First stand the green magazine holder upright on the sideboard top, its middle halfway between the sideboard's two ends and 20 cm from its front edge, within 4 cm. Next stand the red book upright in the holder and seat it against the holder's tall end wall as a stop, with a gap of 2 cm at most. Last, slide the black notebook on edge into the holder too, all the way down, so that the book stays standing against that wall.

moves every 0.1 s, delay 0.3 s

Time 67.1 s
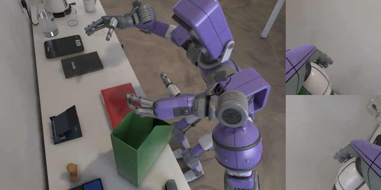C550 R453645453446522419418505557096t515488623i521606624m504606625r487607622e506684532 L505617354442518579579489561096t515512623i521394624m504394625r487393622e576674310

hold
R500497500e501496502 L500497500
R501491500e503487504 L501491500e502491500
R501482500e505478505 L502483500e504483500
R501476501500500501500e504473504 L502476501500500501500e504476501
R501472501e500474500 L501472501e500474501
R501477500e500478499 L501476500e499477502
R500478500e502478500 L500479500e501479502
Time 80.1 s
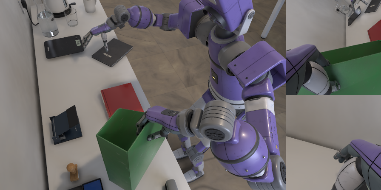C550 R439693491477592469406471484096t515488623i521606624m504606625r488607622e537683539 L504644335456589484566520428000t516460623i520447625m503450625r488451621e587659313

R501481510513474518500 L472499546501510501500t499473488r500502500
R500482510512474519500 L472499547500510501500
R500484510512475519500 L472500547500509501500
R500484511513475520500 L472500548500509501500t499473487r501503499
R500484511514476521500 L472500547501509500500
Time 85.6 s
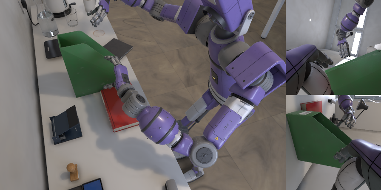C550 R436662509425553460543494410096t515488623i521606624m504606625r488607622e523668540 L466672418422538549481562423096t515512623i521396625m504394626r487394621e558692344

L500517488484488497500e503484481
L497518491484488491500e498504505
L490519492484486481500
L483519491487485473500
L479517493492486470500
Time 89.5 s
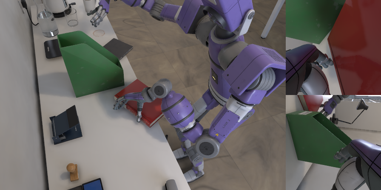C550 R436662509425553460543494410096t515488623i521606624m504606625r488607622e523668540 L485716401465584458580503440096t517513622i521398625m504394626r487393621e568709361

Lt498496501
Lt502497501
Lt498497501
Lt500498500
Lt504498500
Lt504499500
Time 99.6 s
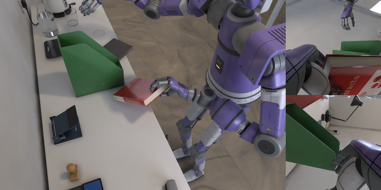C550 R433641492424552461543495410042t515515624i521572626m504572625r488572622e515655525 L514689416411545492544581461026t516476625i520436625m504435625r487435621e621691355

Rt500502500i500499500m500499500 L479478520486501485500
Rt501512498i500495499m500497500 L481481522486501485500
Rt500502500i500502500m500501500 L483483522487501486500e436490530
Ri500503500m500501500 L481484523487502486500t503461484i500520493m501510497e436482530
L480485522487502486500e441477531
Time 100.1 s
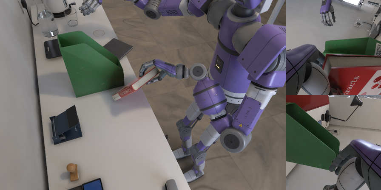C550 R433641492424552461543495410030t515523624i521568625m504569625r488570622e515655525 L503678424425563480562555445026t516476625i520436625m504435625r487435621e591693359

L481483523486504486500
R501500500 L484478525486506487500e450469533
L490468525488508489500t500463484i499522492m500511496r501505499e449456524
L498460524489510490500e450443514
L508452522491513493500e456437505
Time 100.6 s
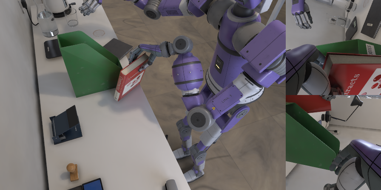C550 R433641492424552461543495410029t515525624i521569625m504569625r488570622e515655525 L494670435443574465569522431026t517475624i521434626m504435626r487435621e559684375

L516449520494516495500e465437499
L521449519497518498500e473440495
L520453522499517500500e480443495
L508463532501514500500t499464485m500512495r501506498e485444502
L494475540501510500500e490448509
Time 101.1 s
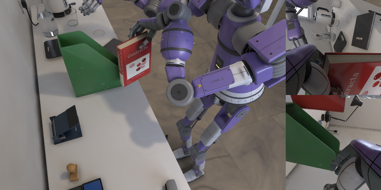C550 R433641492424552461543495410029t515525624i521569625m504569625r488570622e515655525 L497647448444576467550499413026t517475624i521434626m504434626r488435622e533649381

L486487538501506500500e494458510
L486493529e497467508
L491496515e499482503
Le500494499
Lt498464485m501512495
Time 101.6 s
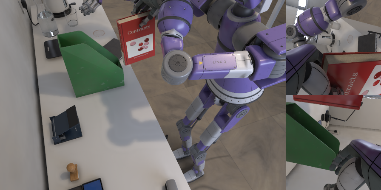C550 R433641492424552461543495410029t515525624i521569625m504569625r488570622e515655525 L495636466440577476535498406026t517475624i521434626m503434626r488435622e528625385

hold
hold
L498498499500501501500
L487499496e501490490
L474499491499500501500e502479484
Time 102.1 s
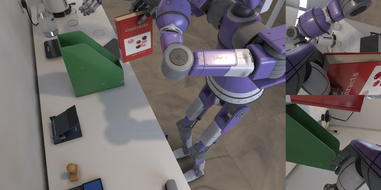C550 R433641492424552461543495410029t515525624i521569625m504569625r488570622e515655525 L494635467440577477535499406026t517475624i521434626m504434626r488435622e528624386

L460499486498500502500t497464485e503471481
L453500484498501502500e505470482
L450500483499501502500e506470486
L450499483499501502500e507470493
L450501483498501502500e504482499
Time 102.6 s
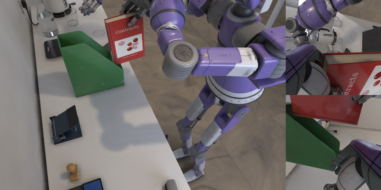C550 R433641492424552461543495410029t515525624i521569625m504569625r488570622e515655525 L482636462439575476534498406026t517475624i521434626m504434626r488435622e529617380

L452505483498501503500e500497504
L468523489e497514502
L486540495e496523499
L499550500e496532497
L504549502t496464485r500506498
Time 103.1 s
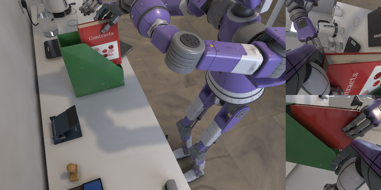C550 R433641492424552461543495410029t515525624i521569625m504569625r488570622e515655525 L456639453436573475533496406026t517475624i521434626m504434626r488435622e531607378

L505543502
L504536501
L504526501
L503516501
L502507500
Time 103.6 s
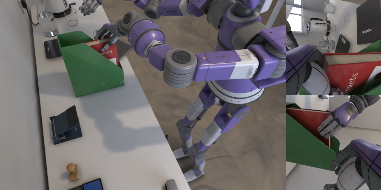C550 R433641492424552461543495410029t515525624i521569625m504569625r488570622e515655525 L455665453436572475533496406026t516475624i521434626m504434626r487435622e529624377

hold
hold
hold
Rt500503500i500496500m500496500r500496500 L501500500t497481495i500512497m500506498r500503499
Rt500507499m500498500 Lt501500500i500501500m500501500r500501500
Rt500501500i500499500r500498500 Lt500501500i500499500m500499500r500499500
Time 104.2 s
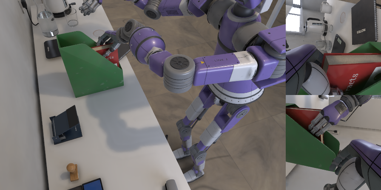C550 R433641492424552461543495410029t515525624i521569625m504569625r488570622e516655525 L456670453436572475533496405026t516475624i521434626m504434626r487435622e529627377

R500500498t500504499i500498499m500499499r500499500 L503501501500501500500t500501500i500498500m500498500r500498500
R500499488t501513497i500492498m500495499 L511502504500503501500i500497500m500497500r500497500
R500497476t500501500i500499500m500499500 L522503507500505502500t500501500i500497500m500497500r500496500e502509492
R500495465t500507498i500496499m500498499 L534504511500508503500t500505499i500493499m500492499r500492500e503517488
R499495460t499492502i500504501m500502501 L541505514500510503500t499511499i500488499m500488499r500488500
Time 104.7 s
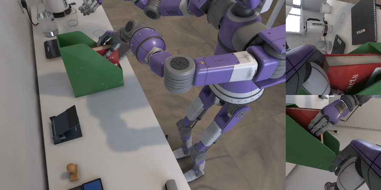C550 R433641490424552461543495410018t516532623i521564624m504565624r488566622e515656525 L458670454435572476531497405032t516478625i521432626m504432626r487433622e529627376

R499495460m500501501 L539510517500510504500t499516499i500485500m500485499r500484500
R499494460 L533515520501510504500t500516500i500483500m500484500r500483500
R499498459 L521526524501510504500t500511500i500488500m500487500r500487500
R497503461 L508530524500509504500e505534514
R492515472 L502528521500507503500e507537515
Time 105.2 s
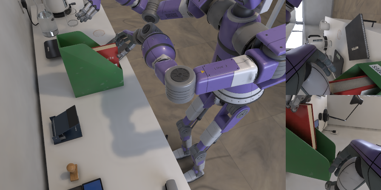C550 R433639472424553461543495410020t515530624i521565625m504565625r488566622e512658519 L474673461428568487517498401059t515491624i521417626m504418626r487418622e531634372

R487527482 L501521517500505502500e508532512
R487529491 L500511509500503501500e505517507
R490524495
R495514498
hold
